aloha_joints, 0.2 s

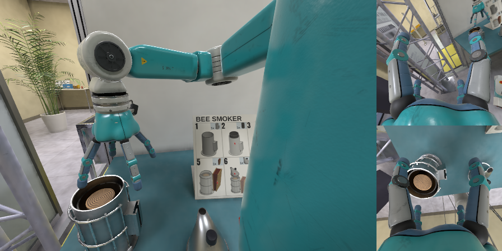R joints 56 58 -59 123 -104 91 89, 372 -227 222, 2 1 -100, -96 28 -2, 126, tips 0 -73 123, 73 0 123, 0 73 123, -73 0 123. L joints -6 42 46 113 -60 84 -121, 339 427 422, 56 -82 -14, -78 -57 26, 126, tips 0 73 123, 73 0 123, 0 -73 123, -73 0 123. Torso joints 573. Base. Head -60 20. Camera 122 -81 408, 47 -81 -34, -87 -50 0
[-0.099, 0.739, 0.797, 1.975, -1.042, 1.466, -2.115, 1.00, 0.000, 0.073, 0.123, 0.073, 0.000, 0.123, 0.000, -0.073, 0.123, -0.073, 0.000, 0.123, 0.980, 1.015, -1.036, 2.141, -1.820, 1.595, 1.557, 1.00, 0.000, -0.073, 0.123, 0.073, 0.000, 0.123, 0.000, 0.073, 0.123, -0.073, 0.000, 0.123, 0.573, 0.000, 0.000, 0.000, -1.048, 0.349]

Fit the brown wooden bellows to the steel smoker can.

[-0.099, 0.738, 0.797, 1.977, -1.043, 1.465, -2.114, 1.00, 0.000, 0.073, 0.123, 0.073, 0.000, 0.123, 0.000, -0.073, 0.123, -0.073, 0.000, 0.123, 0.979, 1.016, -1.036, 2.142, -1.820, 1.594, 1.557, 1.00, 0.000, -0.074, 0.123, 0.073, 0.000, 0.123, 0.000, 0.073, 0.123, -0.073, 0.000, 0.123, 0.572, -0.008, 0.004, -0.085, -1.047, 0.349]
